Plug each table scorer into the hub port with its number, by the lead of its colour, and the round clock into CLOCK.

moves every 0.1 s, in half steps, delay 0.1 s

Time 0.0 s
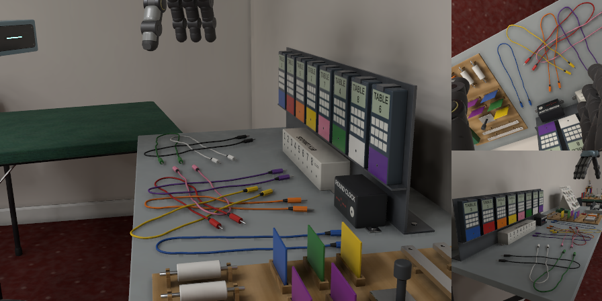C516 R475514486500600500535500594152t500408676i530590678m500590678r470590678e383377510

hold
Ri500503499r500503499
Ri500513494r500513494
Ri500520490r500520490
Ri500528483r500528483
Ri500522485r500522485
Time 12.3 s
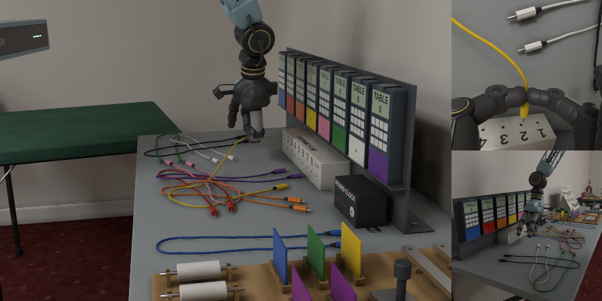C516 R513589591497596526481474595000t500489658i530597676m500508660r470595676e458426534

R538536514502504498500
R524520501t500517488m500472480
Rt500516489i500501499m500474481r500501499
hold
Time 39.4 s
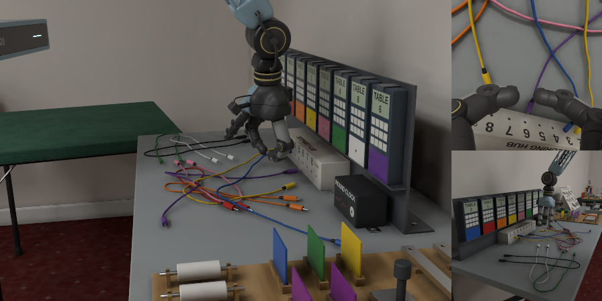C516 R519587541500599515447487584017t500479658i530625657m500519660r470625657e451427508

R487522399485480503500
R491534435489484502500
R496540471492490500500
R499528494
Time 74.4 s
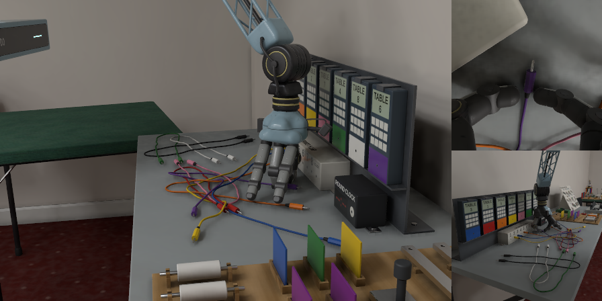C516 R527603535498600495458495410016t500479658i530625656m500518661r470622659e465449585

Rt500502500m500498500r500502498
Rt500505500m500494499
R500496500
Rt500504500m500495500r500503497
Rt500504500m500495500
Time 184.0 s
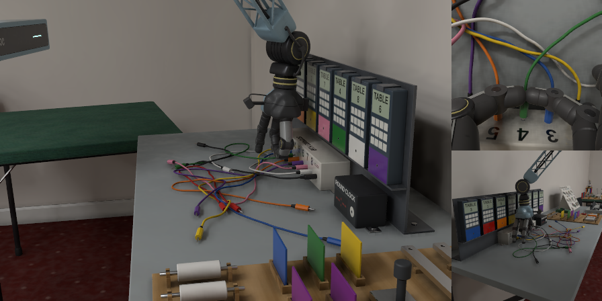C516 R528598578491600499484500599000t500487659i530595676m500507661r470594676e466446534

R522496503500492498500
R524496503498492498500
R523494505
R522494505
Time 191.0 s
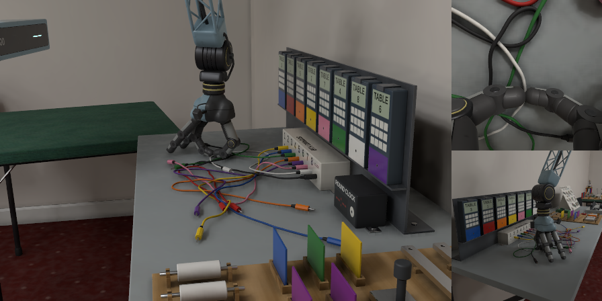C516 R486603601496600502413495549000t500486657i530620661m500507660r470619662e464436542

R492490509503500505500i500492506r500493505
R483478521504500509500
R473474533504498509500i500495503
R464478545505496507500r500496502e500502498
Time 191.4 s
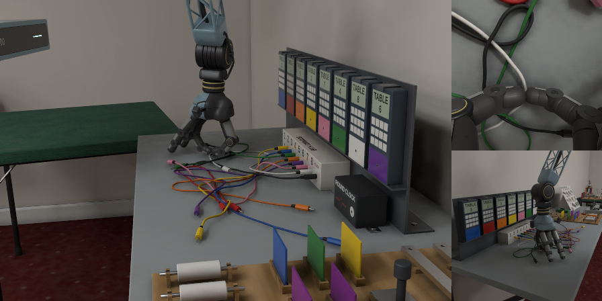C516 R484601603493600504413492549000t500487658i530612667m500507661r470612667e464436540

R455488556503496505500i500497502r500497502
R450494563501494504500i500497502r500496502
R447498566502494502500i500497502r500497502
R447498566502494502500i500498501
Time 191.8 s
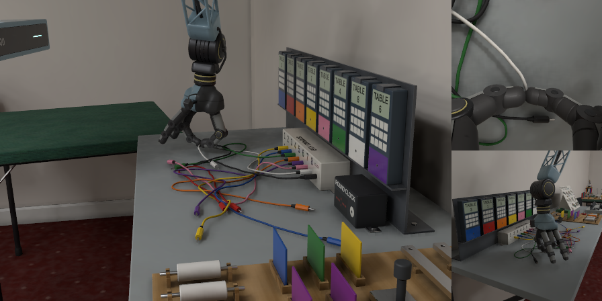C516 R475598614489599506412488546000t500487658i530608670m500507661r470608670e464436545

R447498564502494502500
R450500561502494502500i500499500
R464510545500494500500
R479520524m500495497
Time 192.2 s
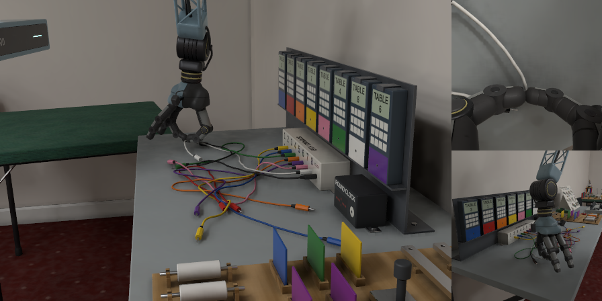C516 R464598628487599506410486542000t500487658i530605671m500507661r470606671e464435557

R492516509t500500499i500505497m500499498r500505497
Rt500496500i500513492m500506499r500513491
Rt500493500i500518487m500511499r500515489
Ri500515489m500511500r500514489
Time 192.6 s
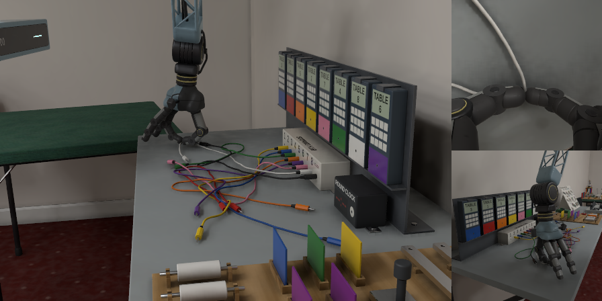C516 R462601631488599505410486540000t500486657i530610668m500508660r470610668e465437562

Rm500507500
R500500500
hold
hold
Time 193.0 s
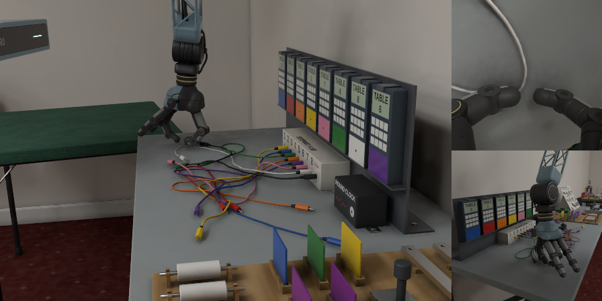C516 R462601631488599505410486540015t500480657i530624657m500518660r470624658e465437561

hold
R500480500t500498500m500501500
R500460500m500502500
R500440500e486462470
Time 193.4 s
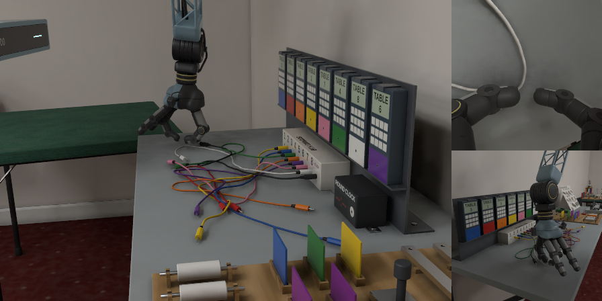C516 R462598631488599505410486540016t500479657i530624657m500519660r470624657e464436561

R498434491
R500446463500492500500
R499468428500486500500
R500490394500480500500
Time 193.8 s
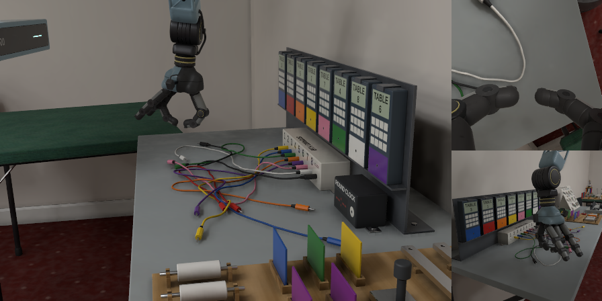C516 R462587626488599505408487537019t500478657i530625657m500520660r470624657e461427554

R500500373500476500500
R500504367498472500500e482486402
R500504367498472498500e477488405
R500504367498474498500
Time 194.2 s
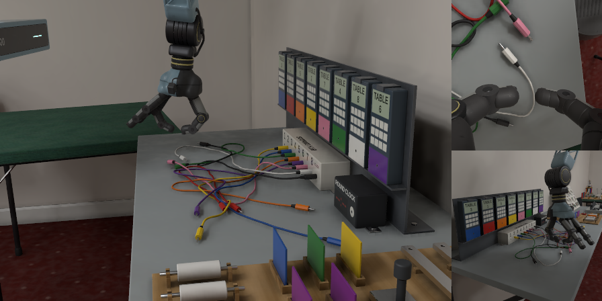C516 R462586601488599503403488520019t500478657i530625657m500520660r470624657e457423536

R499506369498474498500
R500514375498474500500
R499524387498476500500e480510428
R499536426498482500500
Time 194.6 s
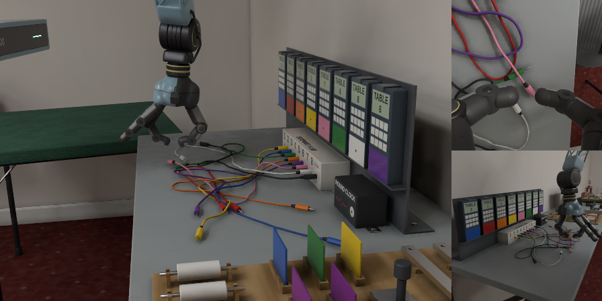C516 R462588574489599501401489501019t500478657i530625657m500520660r470624657e451420518

R500540463498490500500
R502528492498496500500
hold
R500500500
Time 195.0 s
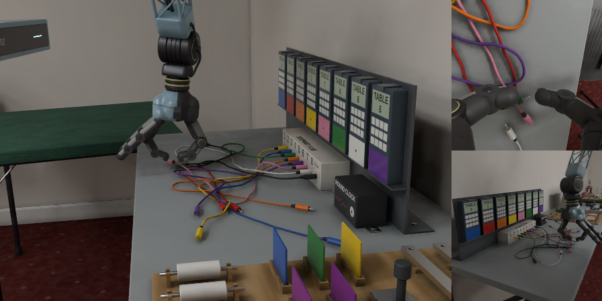C516 R462595567489599499401489494019t500478657i530625657m500520660r470624657e452425512

hold
R499498504
R499494516500500498500
R497486532501502496500
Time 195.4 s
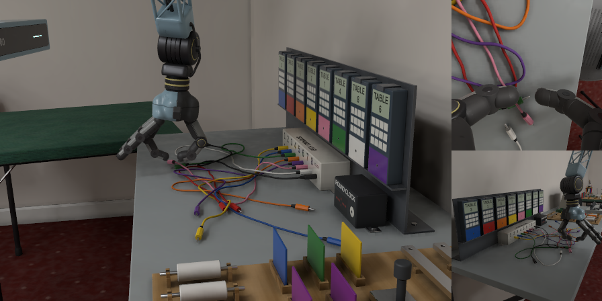C516 R461595567489599499401489494019t500478657i530625657m500520660r470624657e452425513

R496478556501504494500
R495476571500506492500e506476557
R496496556e514494550
R499522533501502496500e519516535
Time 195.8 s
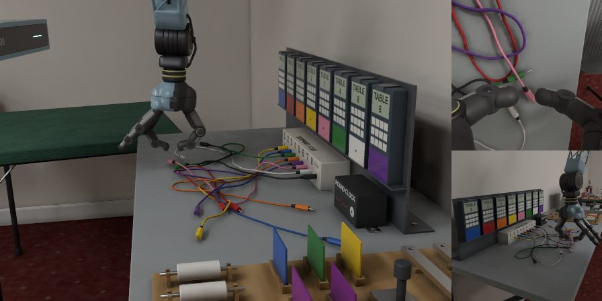C516 R461591579494600500400494497019t500478657i530625657m500520660r470624657e453421521

R500540510
R500544502
R500540500
R500534500
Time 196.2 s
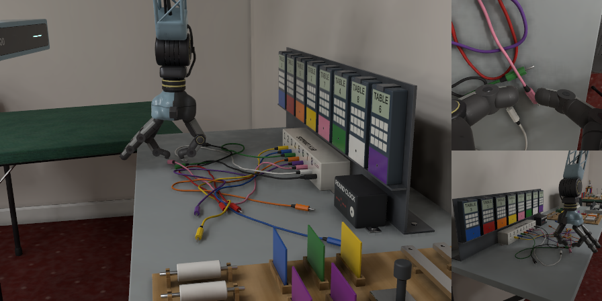C516 R461599581495600500400495498019t500478657i530625657m500520660r470624657e457426527

R500520500
hold
Rt500499501
hold
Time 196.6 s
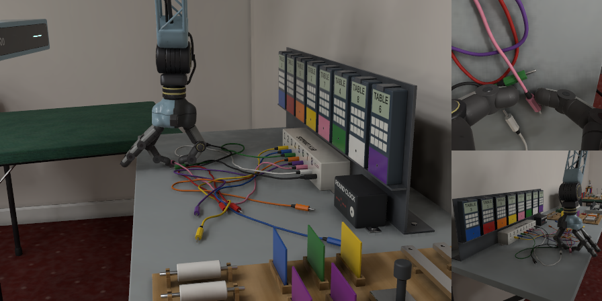C516 R461602581495600500400495498019t500478657i530625657m500520660r470624657e459430528

hold
Rt500504500m500497500
R500498500t500505500m500495500
Rt500505500
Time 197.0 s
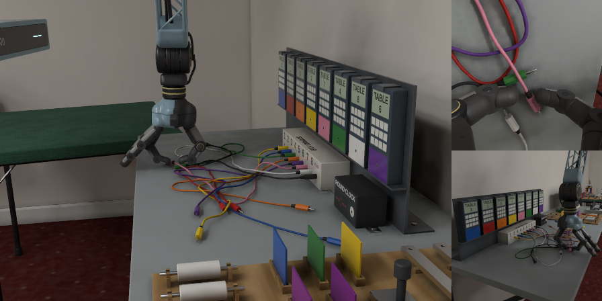C516 R461602581495600500400495498017t500479658i530625657m500519660r470624657e459430528

Rt500504500m500495500
Rt500503500m500495500
Rt500503500m500495500
Rt500499499m500499499
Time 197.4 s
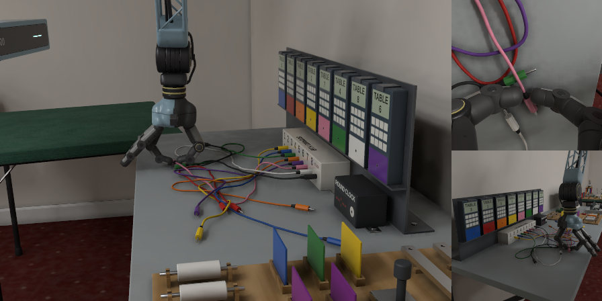C516 R461602581495600500400495498007t500483658i530625657m500514660r470624657e459430528

Rt500507495i500497503m500488493r500497503
R500498500t500514491i500493506m500477485r500493506
R500494500t500519488i500493506m500472480
R500488500500500502500t500517490i500492506m500476483r500492506
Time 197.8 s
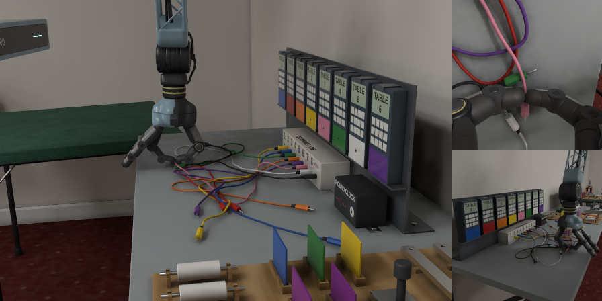C516 R461602581495600500400495498000t500486656i530620661m500508657r470620661e459430528

R500482500499500504500t500515492i500492506m500479486r500492506
R500474498500500508500t500513493i500492506m500481488r500492506
R500466498500500510500t500511494i500492505m500483490r500492505
R501466496500500510500t500509496i500496503m500486492r500496503
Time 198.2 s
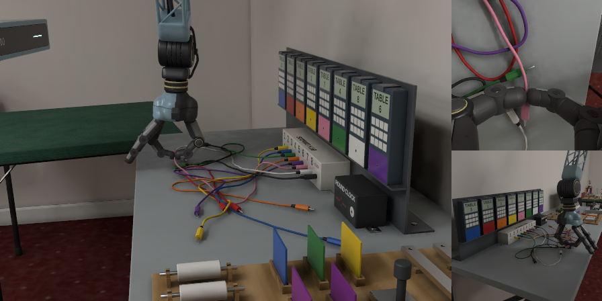C516 R461597581491600500400491498000t500488656i530611668m500509659r470611668e457427526

R501472496500500508500t500507497i500499501m500489494r500499500
R501484496t500505498i500500499m500492496
Rt500502499i500504497m500495498r500503498
R500500500500502502500i500506496r500505496
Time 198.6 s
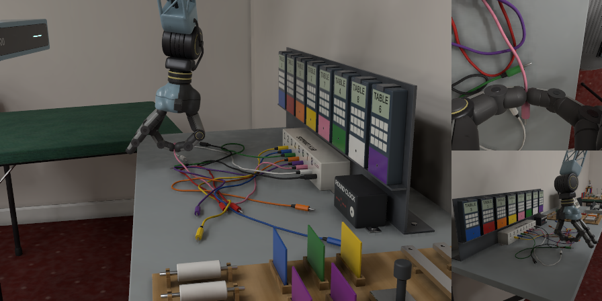C516 R461592580487599500401487498000t500488657i530608670m500509659r470608669e455425521

R500500502t500503499i500506496r500506496
Rt500504498m500494497
R500496500i500504497m500493497
R502482498500510500500
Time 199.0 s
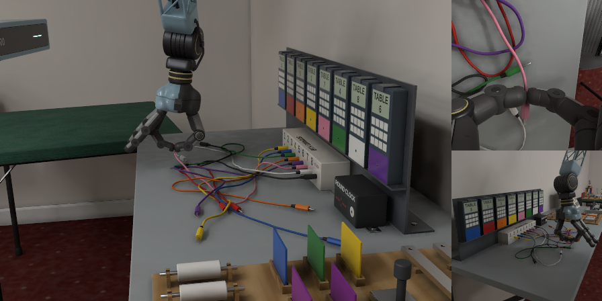C516 R461592580486599500401486499000t500487658i530611668m500509660r470615665e455426520

R511464494500522502500t500505497m500492495r500499501
R540450484501542506500t500506497i500503497m500491495e472482449
R574448471502558509500t500507496i500501499m500490494r500498501e470494430
R601460458505566507500e476510429
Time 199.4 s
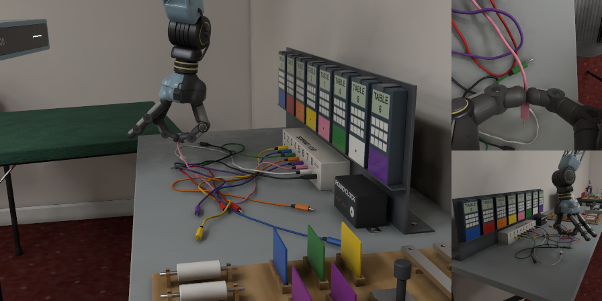C516 R466585578484599503403484520000t500487658i530616664m500508660r470614665e452422516

R614472455505566507500i500502498m500488493e485522435
R620478454505566507500t500508496i500502498r500498501e491530445
R621480452505566507500t500508495i500502498m500487492e493530456
R619480452505566505500e495528464
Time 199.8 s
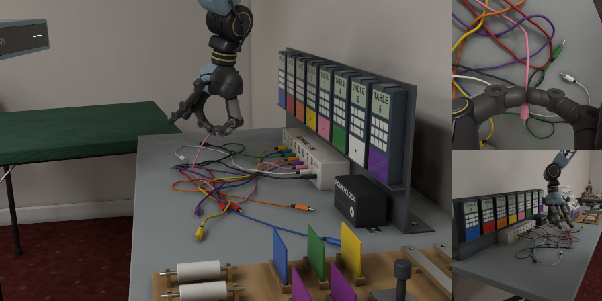C516 R490578569483597514424478561000t500488658i530613667m500508660r470612667e448426503

R616480453505564503500t500509494i500504497m500485491r500498502e498526471
R618480454506564501500e501526476
R617484458508562502500t500510494i500504497m500484490r500497502e505528485
R611492470506552501500e513532497
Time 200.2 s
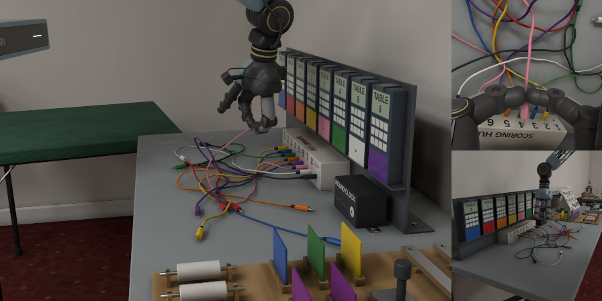C516 R515574560488596525461472588000t500488658i530613667m500508660r470610668e448432496

R598502482504542499500t500511493i500502499m500483489r500498501
R577510496502528498500t500512493m500482488r500498501
R553512503502518498500
R528508504t500512492i500499500m500480487r500498501
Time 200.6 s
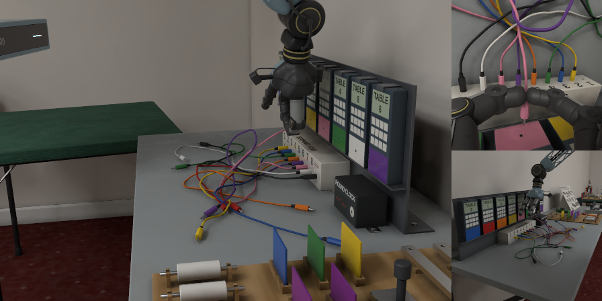C516 R534575557495595531487469594000t500488658i530614666m500509660r470607670e451439497

hold
Rt500513492i500496502m500479486r500498501
Rt500514491i500493504m500478485r500498501
Ri500492505r500497502
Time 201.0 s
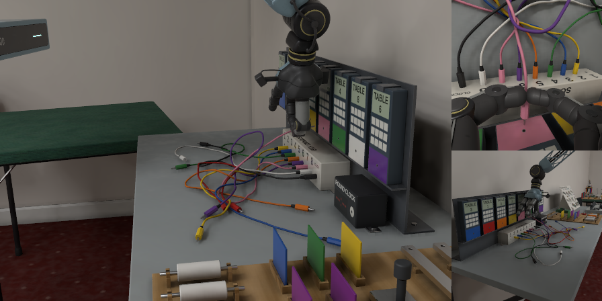C516 R536575557496595531489469594000t500488658i530611667m500509660r470605671e453441498

Rt500515490i500493504m500477484
R502500500
R508500502t500516490i500496502m500475483r500498501
R516502503
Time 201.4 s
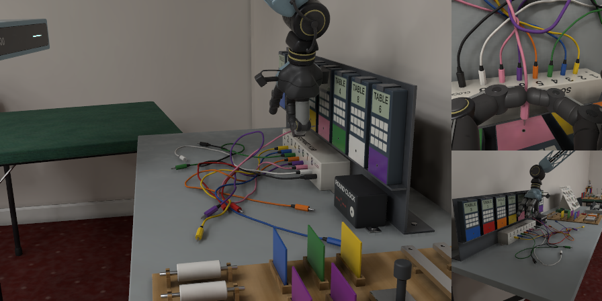C516 R536575557496595531488469594000t500488658i530603672m500509660r470603672e453441498

R522502505t500516489i500497502m500474481r500497501
R522504505t500517488m500473480
R516504503t500518487i500497501r500498501
R512506502i500498501m500472479r500498501
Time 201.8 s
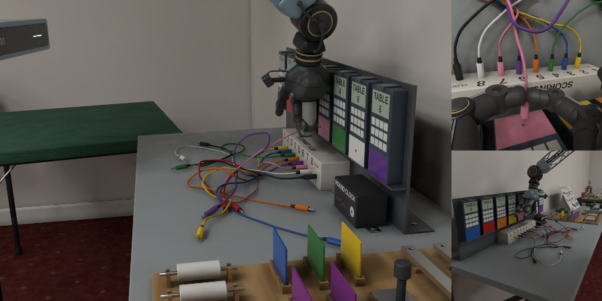C516 R540576558496595531488469594000t500488659i530601674m500508661r470600673e455444500

R509506504
R509508504t500519486i500498501m500471477r500498501
R507504504
R508500502t500520486i500497501m500470476r500497501
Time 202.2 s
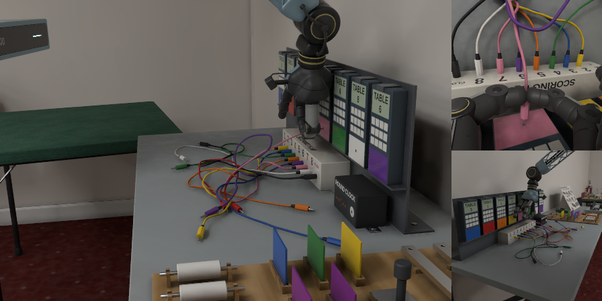C516 R542578558496595531488469594000t500488658i530598675m500509661r470598674e456446501

R510498500498498498500
R510494500499496494500
R510490500502496492500
R513488499502496492500i500499501m500469476r500499501
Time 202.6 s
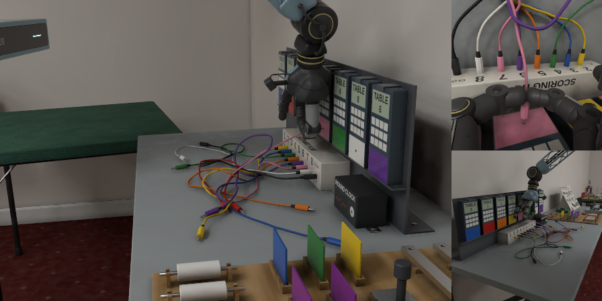C516 R542577558499595531486469594000t500489659i530596675m500509661r470595675e456445501

R513486499500496492500
R513486499500496492500
hold
R510490500t500521484m500468474
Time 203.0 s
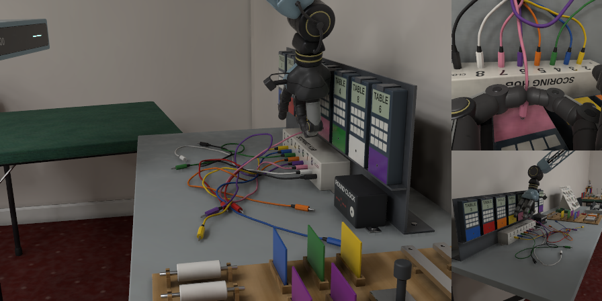C516 R543576558502595531482470594000t500488660i530595676m500508662r470595676e454444499

hold
R510490500501500496500
hold
hold
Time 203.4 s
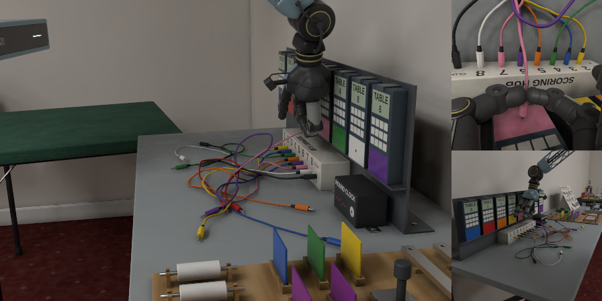C516 R543576558502595531482470594000t500488660i530595676m500508662r470595676e454444499

R508488500501500496500
R506486499
R506484499
R508482500
